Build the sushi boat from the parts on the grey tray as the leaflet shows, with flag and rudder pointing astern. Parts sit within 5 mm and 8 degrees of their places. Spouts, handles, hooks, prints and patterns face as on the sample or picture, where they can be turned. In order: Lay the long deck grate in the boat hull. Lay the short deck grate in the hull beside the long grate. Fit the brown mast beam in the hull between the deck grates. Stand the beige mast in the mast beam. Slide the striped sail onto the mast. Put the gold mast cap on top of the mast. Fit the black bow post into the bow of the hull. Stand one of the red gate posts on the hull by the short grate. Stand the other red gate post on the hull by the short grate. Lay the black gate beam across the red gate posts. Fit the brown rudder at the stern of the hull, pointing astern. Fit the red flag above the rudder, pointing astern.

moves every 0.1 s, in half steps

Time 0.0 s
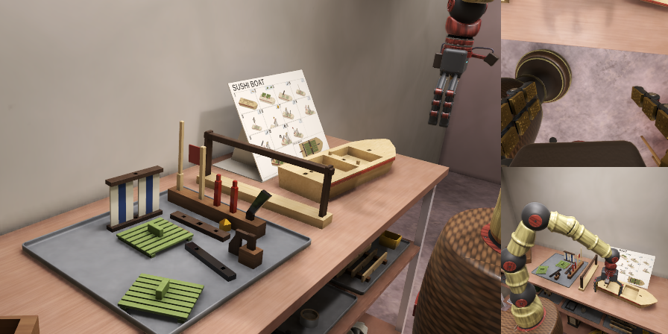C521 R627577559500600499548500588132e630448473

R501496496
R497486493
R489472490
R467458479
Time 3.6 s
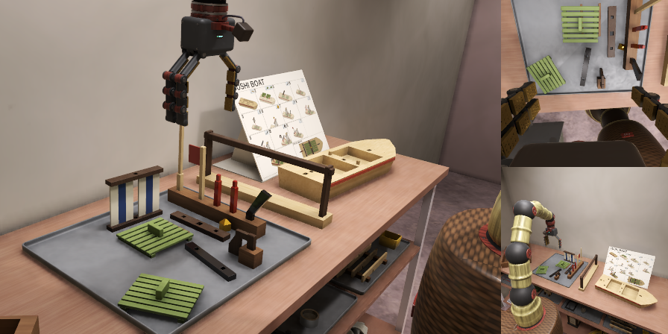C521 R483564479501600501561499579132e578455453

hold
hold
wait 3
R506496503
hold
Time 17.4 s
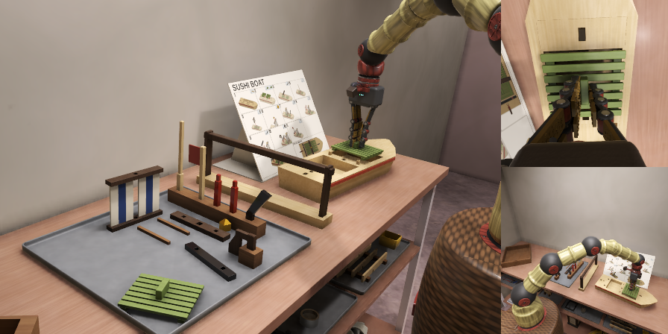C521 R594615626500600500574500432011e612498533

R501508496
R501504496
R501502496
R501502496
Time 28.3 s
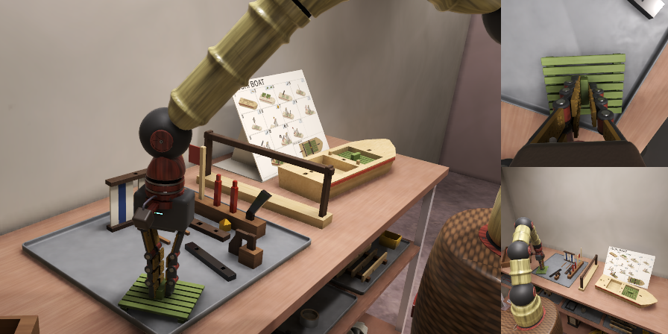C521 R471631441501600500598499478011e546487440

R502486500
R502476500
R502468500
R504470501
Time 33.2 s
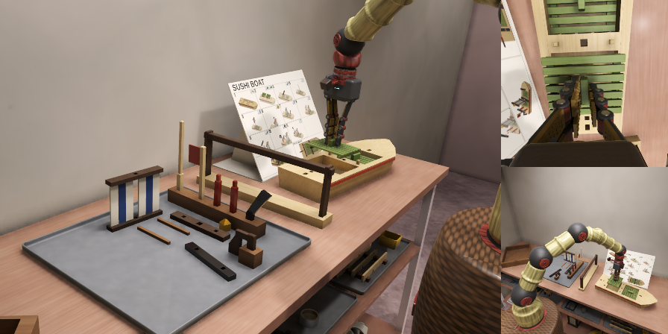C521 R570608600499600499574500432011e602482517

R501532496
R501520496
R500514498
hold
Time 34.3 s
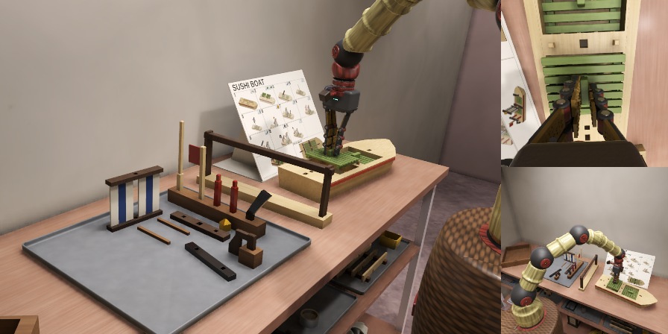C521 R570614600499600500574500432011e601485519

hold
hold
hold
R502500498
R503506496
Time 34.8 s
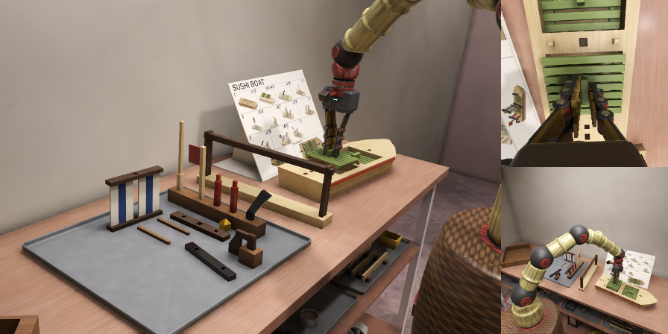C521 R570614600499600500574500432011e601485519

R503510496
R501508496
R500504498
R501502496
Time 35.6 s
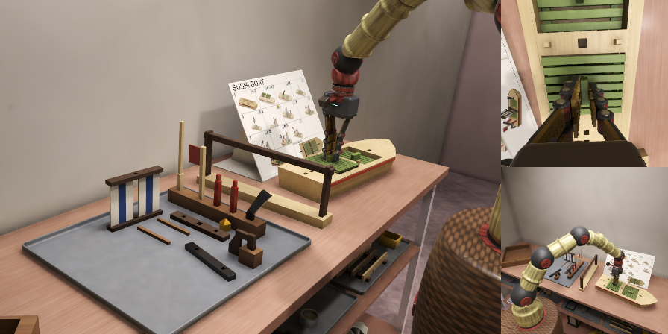C521 R570618600499600500574500432011e601487520

hold
hold
R501508496
R501520496
R501526496
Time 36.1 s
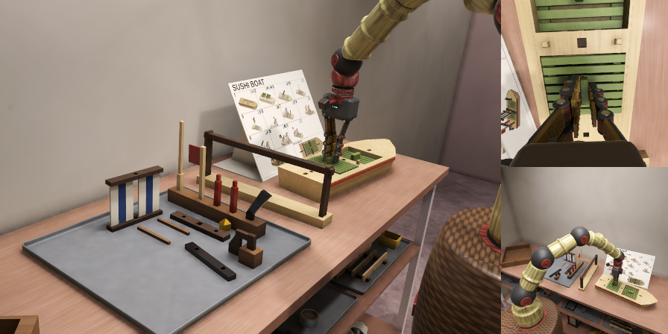C521 R570620599499600499574500432011e600488520

R500520500
R500514500
R500508498
R501502496
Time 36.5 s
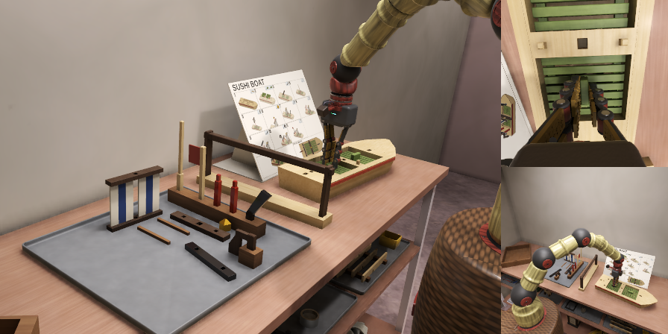C521 R570624600500600499574500432011e600490522

hold
hold
R501498496500502500515
hold
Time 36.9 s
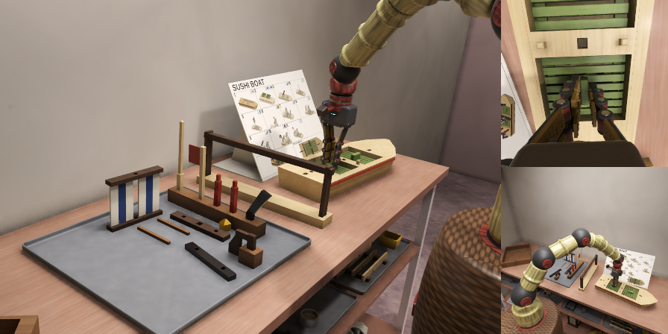C521 R570624600500600500574500433011e599490522

hold
R502498498
hold
hold
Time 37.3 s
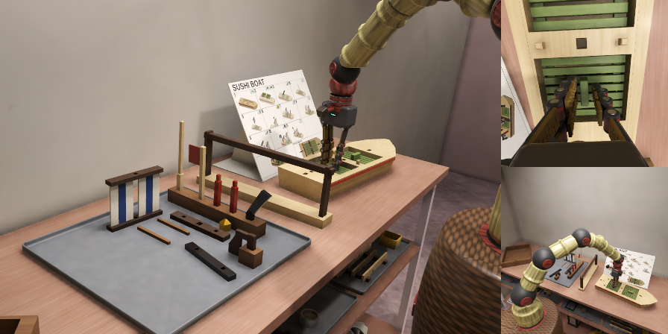C521 R570625600500600500573500432023e599491522

hold
hold
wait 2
R500476498
R499452496
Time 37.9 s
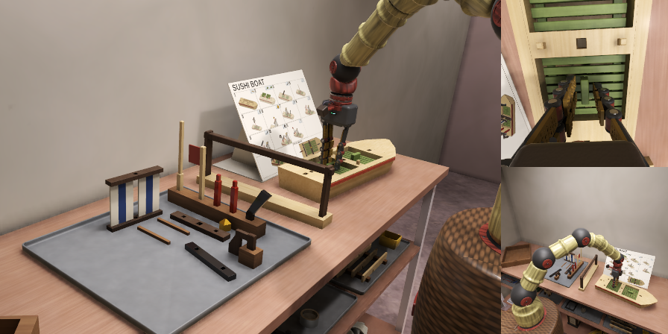C521 R570624600500600499573500432026e600490521

R493424491
R485414480500498500500
R466412460500492500500
R446420443500484500500
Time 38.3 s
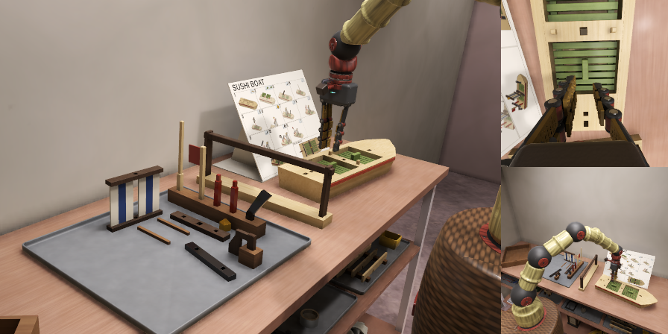C521 R565607595500600500576500434026e600481514

R430432429500474500500
R425442424498466500500
R423454422498460500500
R423460422498458500503
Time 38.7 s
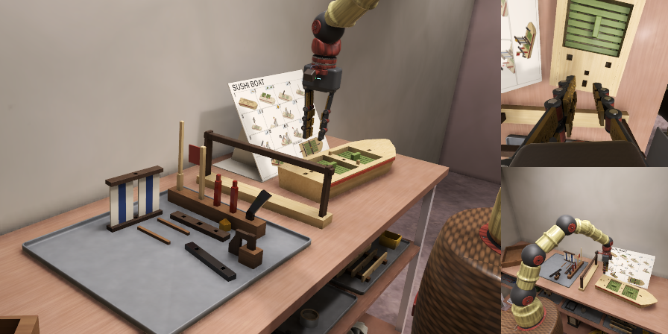C521 R550596580500600500589500454026e595472503

R421468419498458500500
R421470417498458500504
R419474417500458502500
R419476417500458502500
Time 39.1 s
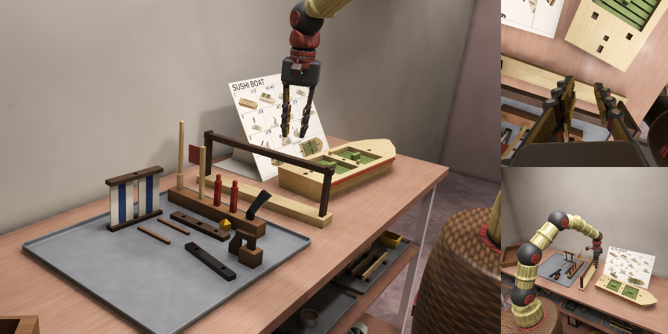C521 R534591564500600500598500482030e590468493

R419478417500460500500
R419478417498460500500
R419480417498458500500
R419480419498458502503
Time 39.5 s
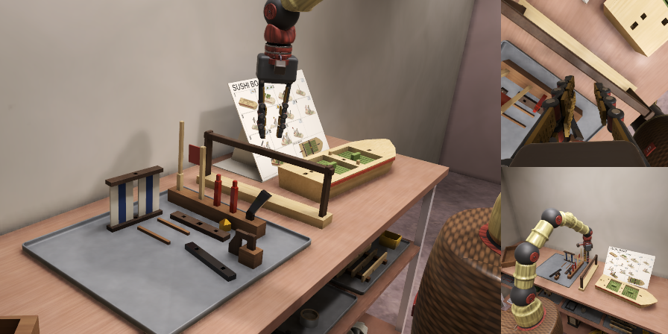C521 R520588550501600500600499507030e584466485

R419480419500458502500
R419480419500458502500
R419482417500458500500
R419488417498460500500
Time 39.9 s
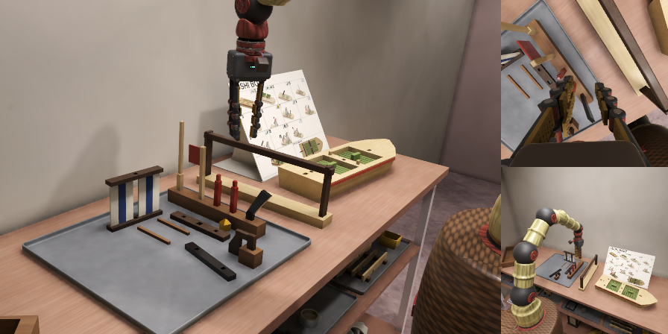C521 R503585534501600501593499536033e578465478

R423502420498460500500
R426520424500460502500
R435544434500460502500
R446566443500460502503
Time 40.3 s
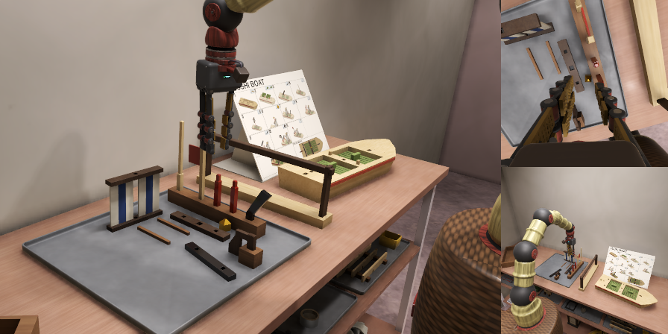C521 R487590517501600501578499563033e569469473

R462590460498462502500
R476604474498464502500
R490608488500472502500
R499602496500482502500
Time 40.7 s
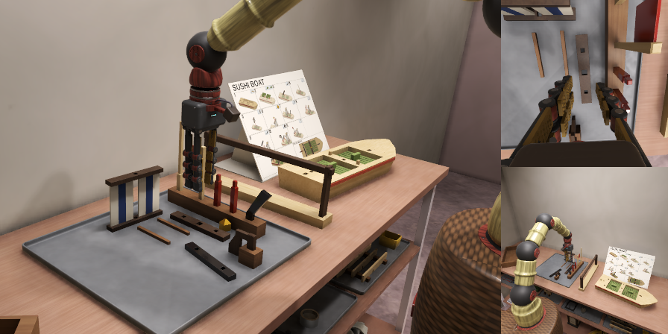C521 R481611512501600500562499579036e559479474

R504584501
R506562503
R504538503
R504522501
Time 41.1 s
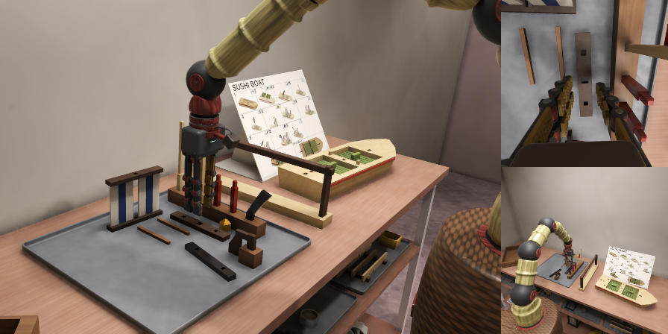C521 R481623512501600500560500580036e555486476

R502508500
R504502501
hold
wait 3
R504496503
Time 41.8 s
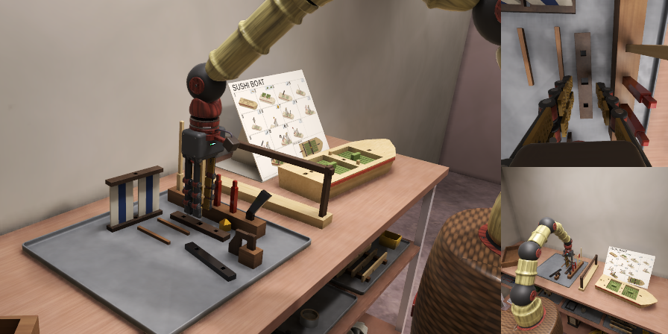C521 R482624512500600500560500580036e554487476

R505498505
hold
hold
hold
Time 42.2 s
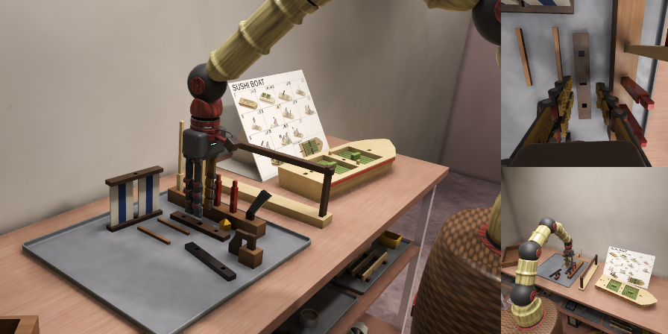C521 R482624512500600500561500580036e554487477

R500514498500498500500
R500530498
R502542498
R500534500
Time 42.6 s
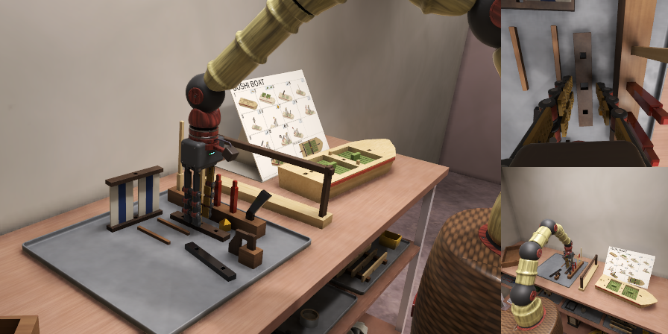C521 R481629512501600500560500580036e552490477

R504526499
R504518501
hold
hold
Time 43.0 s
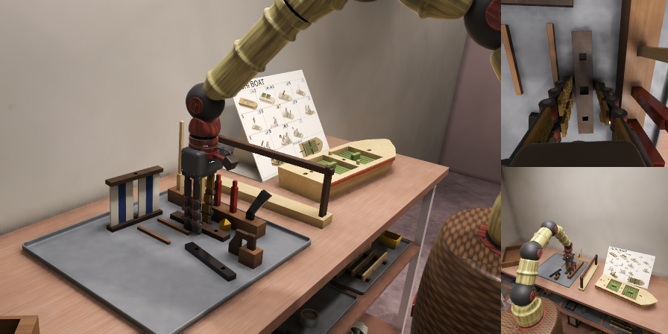C521 R482634512501600500560500580036e551493478

R502496500
R502498498500500500464
hold
hold
hold
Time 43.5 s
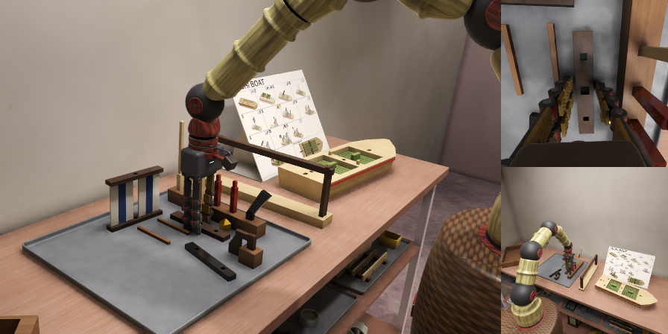C521 R481634512501600500560499580035e551493478

hold
hold
hold
hold
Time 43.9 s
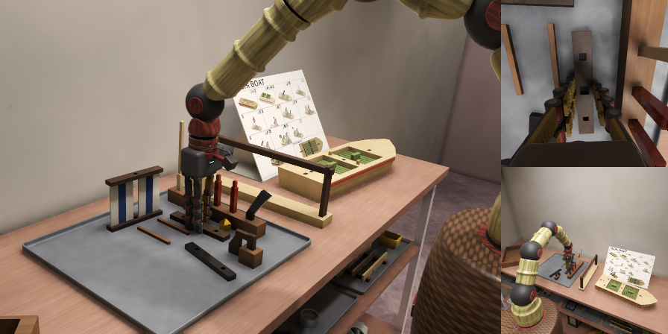C521 R482634512501600500560499580026e551493478

hold
hold
hold
hold
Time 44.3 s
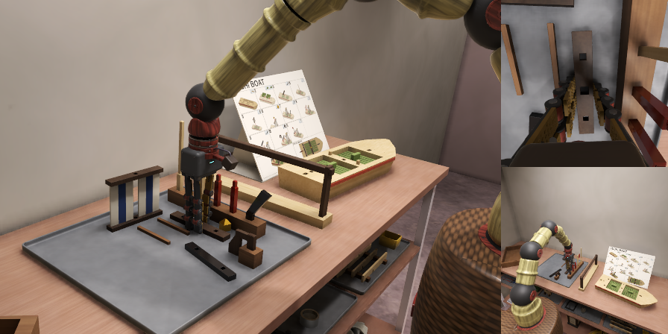C521 R482634512501600500560499580025e551493478

R504484501
R504474501
R502468502
R502470500
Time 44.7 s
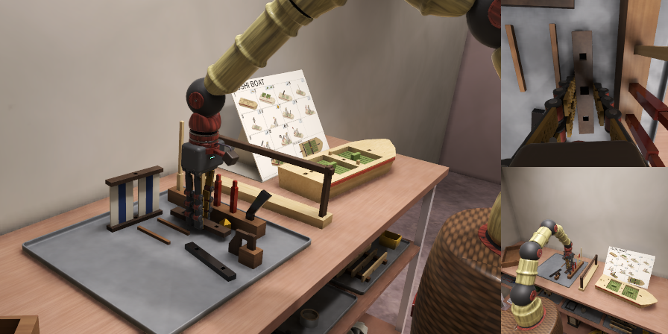C521 R482631512501600500560500580025e552491477

R502476502
R502482500
hold
hold
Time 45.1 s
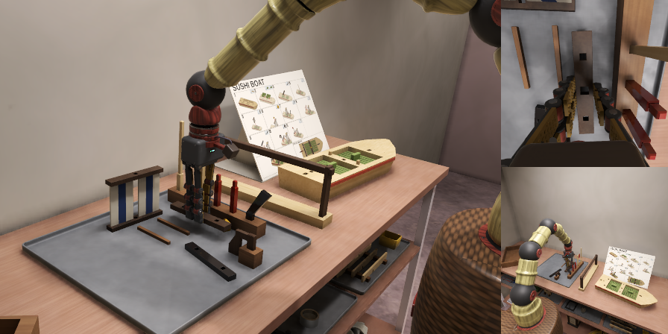C521 R482628512501600500560500580025e553489477

hold
R502476500
R504450501
R502414502
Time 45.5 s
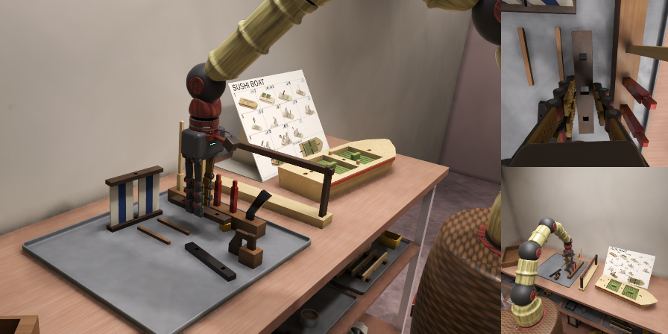C521 R481624512501600500560500580025e554486476

R504394501
R504380503
R508378503500502498500
R512380512
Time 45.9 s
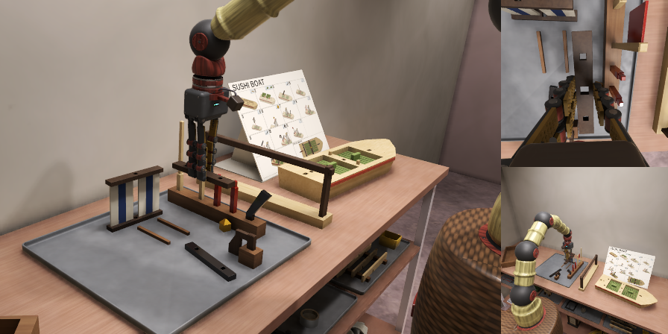C521 R482599512500600501560499580025e562475473

R521386521
R539400536498502500500
R553418550
R571444567498504500500
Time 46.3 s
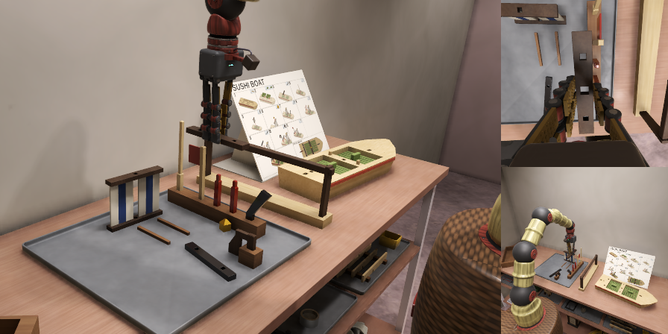C521 R490581520500600500561500579025e571467472

R579466579
R584488584
R586504584502502498500
R586514584502504498500
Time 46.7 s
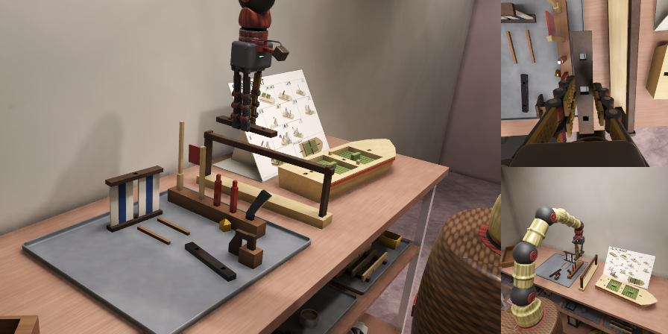C521 R504579535500600499562500578025e580464478

R586516584
R588518584
R588518584500502500500
R586516584
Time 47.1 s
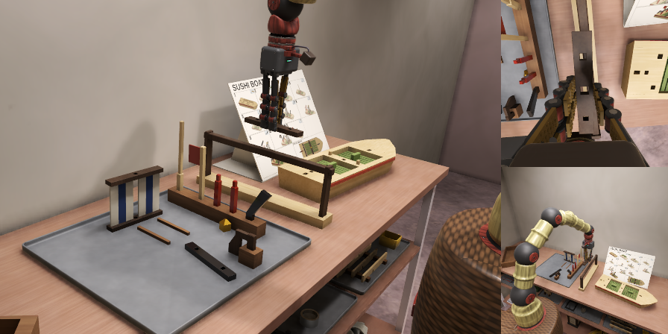C521 R523584554500600499564501577025e586464485

R585516582502504498500
R585516582
R585518582502502498500
R585518582502502500500
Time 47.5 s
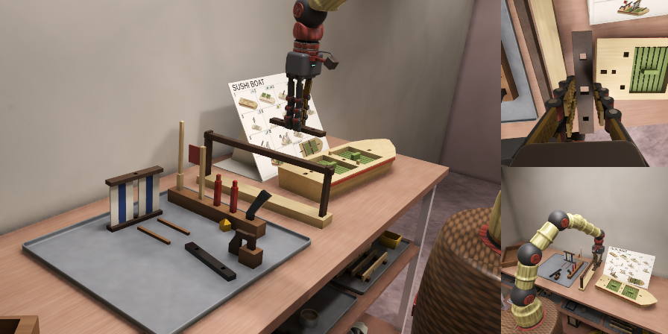C521 R540588571500600499565501576025e591467494

R585518582
R585518580502502500500
R585522580
R583524579502504498500
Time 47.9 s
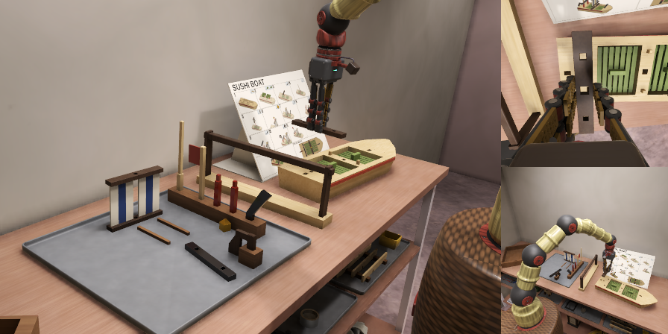C521 R557593588500600499566501575025e597471504

R583528579
R581530577
R580534575500502500500
R572538570
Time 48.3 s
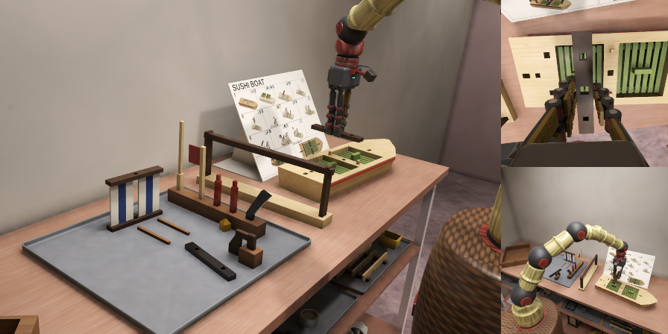C521 R573600604500600498568501573025e603479515

R564544560
R546546543
R531544525
R513538510
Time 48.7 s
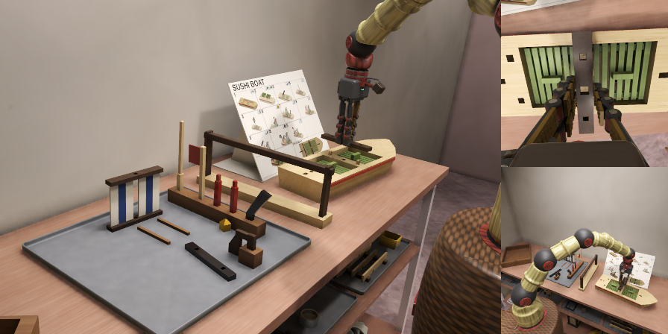C521 R582609612500600498568501573025e607488524

R504530501
R501520496
R501514496502500500500
hold
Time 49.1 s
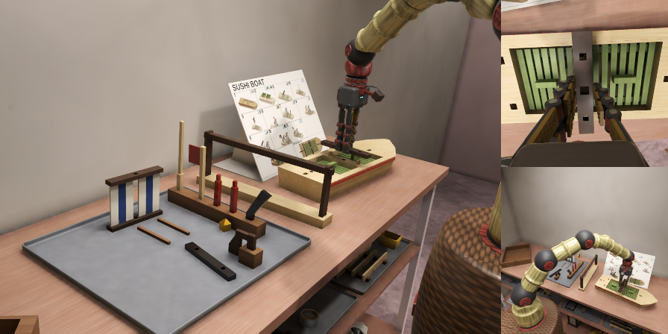C521 R582614612500600499568500573025e606491525

hold
R500494498
hold
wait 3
R499494494
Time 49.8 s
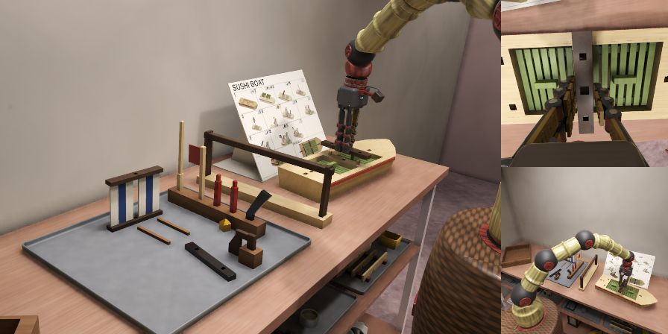C521 R582614612500600499568500573025e606491525

hold
hold
hold
hold
R502502498
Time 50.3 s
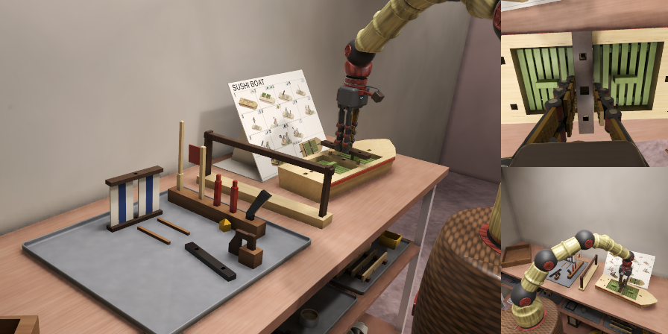C521 R581614612500600499568500573025e606490525

R503506496
R501508496
R500506498
R500504498
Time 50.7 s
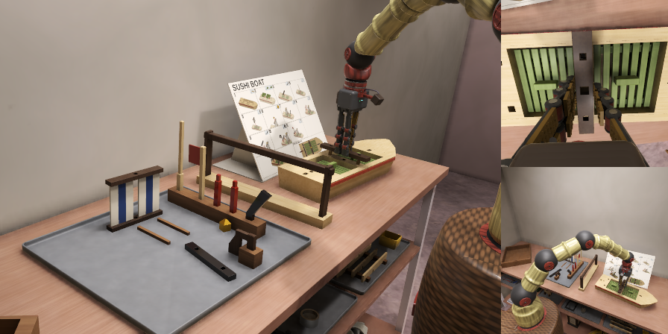C521 R581616612500600499568500573025e606491526

R501504496
R501504496
R501504496
hold
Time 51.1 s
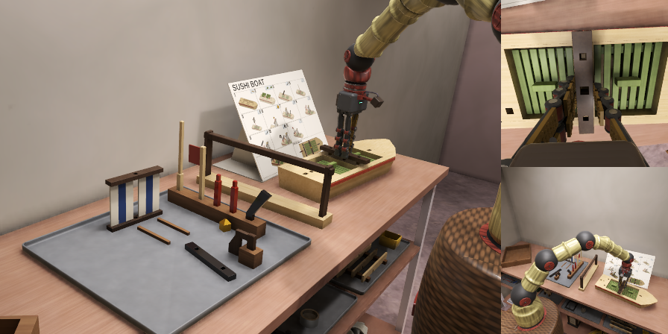C521 R581618612500600499568500573025e606492526

hold
hold
R503504496
R503510496
R503514496
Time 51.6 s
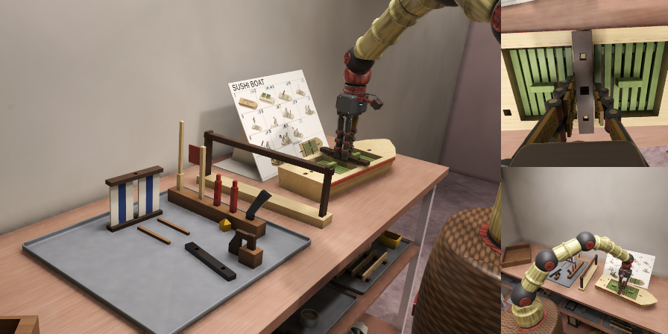C521 R582620612500600499568501573025e606493527

R500508498
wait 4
R501500496500500500515
hold
hold
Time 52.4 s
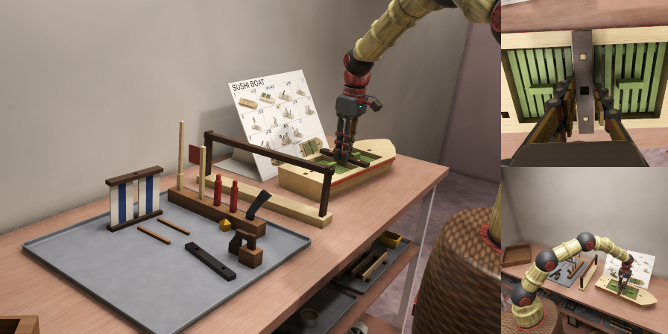C521 R582621612500600500568500573025e606494527

hold
hold
hold
hold
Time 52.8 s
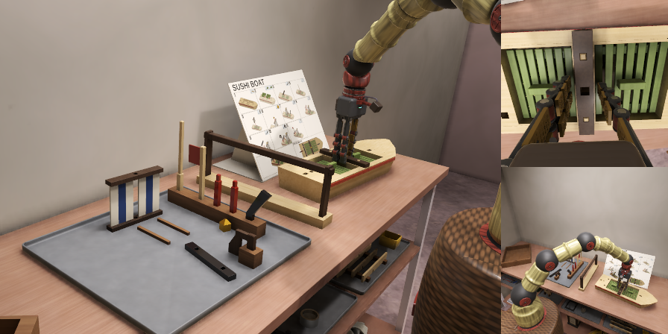C521 R581621612500600499568500573040e606494527

hold
hold
hold
R500476498
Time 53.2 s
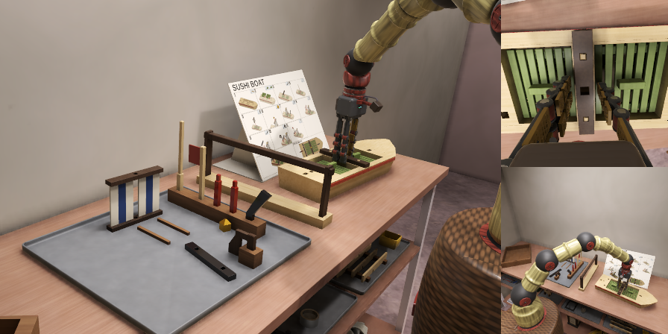C521 R582621612500600499568500573040e606494527

R499456496
R485434490
R471430477500498500500
R444428467502488500500
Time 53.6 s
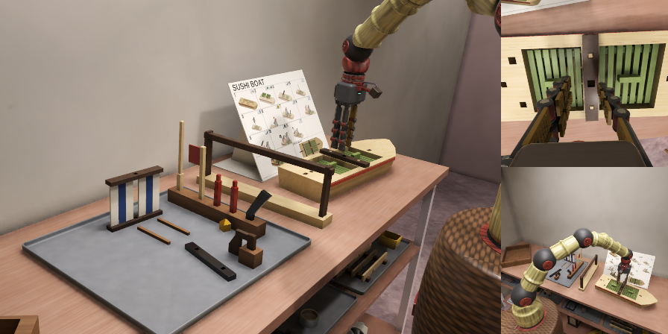C521 R578609610500600500567500574040e605488523

R426434456502478502500
R416442451503468505500
R418448453503464507497
R422454454503462507500
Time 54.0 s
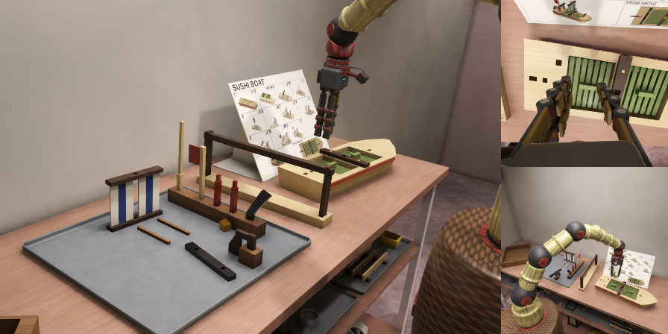C521 R561599601497600502549500587040e600480514

R422458454503460509495
R422460452503460509500
R420462452501460508500
R418462451501460508500
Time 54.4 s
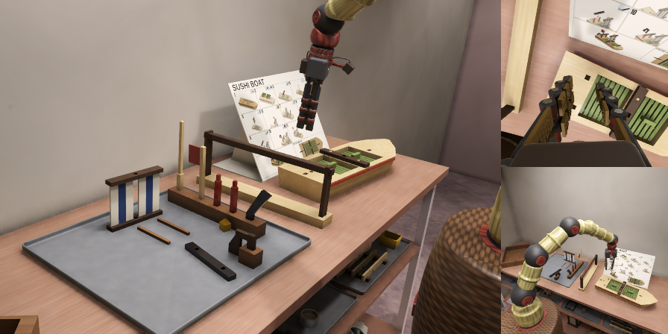C521 R545591592491600502523500597035e596475507

R418464453501460508497
R418464451501460508500
R420466452499460508500
R418466451499460508500
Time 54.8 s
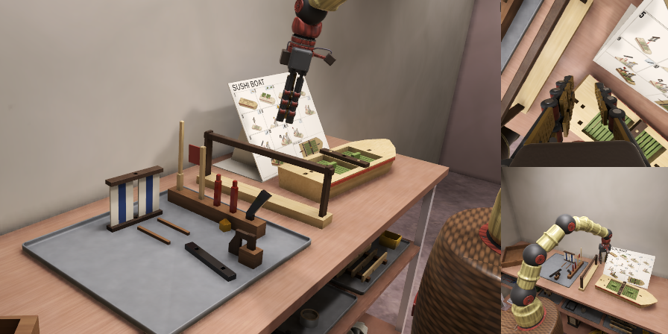C521 R529585582486599499496500600032e591473502

R418468451499462508496
R418468451499462508500
R421468450499460508500
R419470449497460510500
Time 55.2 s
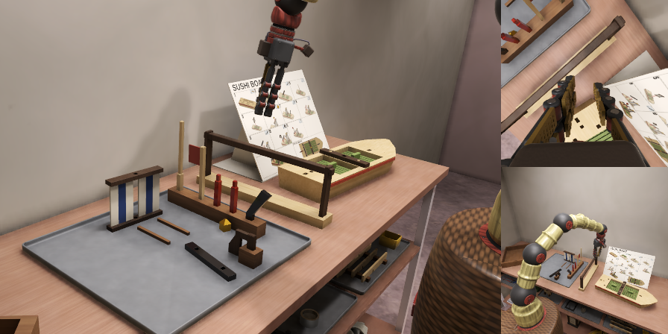C521 R512579573482598494469500595028e585473499

R417470449497460510497
R418472451497460508500
R418472451497460508500
R417474449495462507500
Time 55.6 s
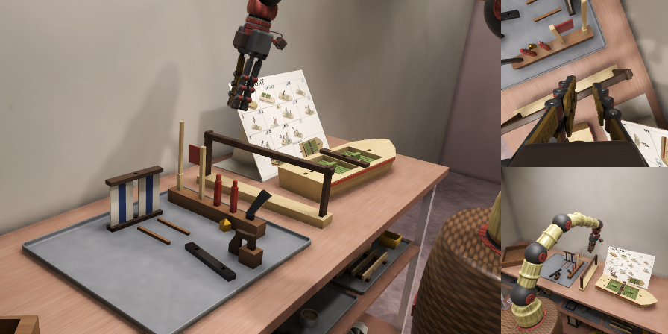C521 R495574564480597486444500583025e578475498

R417476449495462507500
R415480447495462505500
R411482444495462505500
R415488447495472505500
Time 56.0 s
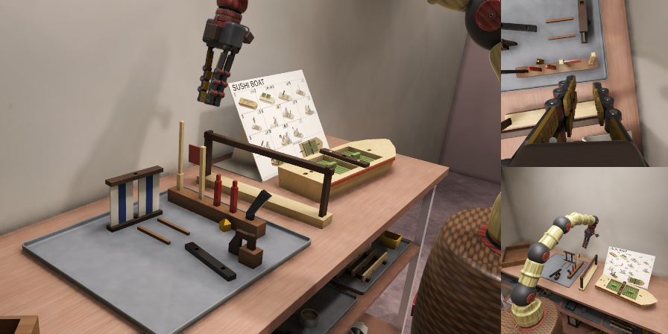C521 R478571553482596478424501565025e568482498

R424498452497482504500
R443508463497492504500
R459514474
R478516485500500502500
